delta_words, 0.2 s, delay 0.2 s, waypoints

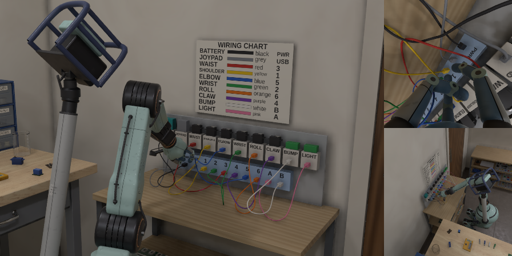R -20 540 1794, 39 68 62, 37 -73 57, 25, tips 0 28 103, 15 9 147, -15 8 147. Base. Camera 652, 0 22 98, 100 -1 0

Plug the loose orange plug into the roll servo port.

R left 11 up 19 near 17 tipaway 0t500500500i500500500m500500500 B500500500
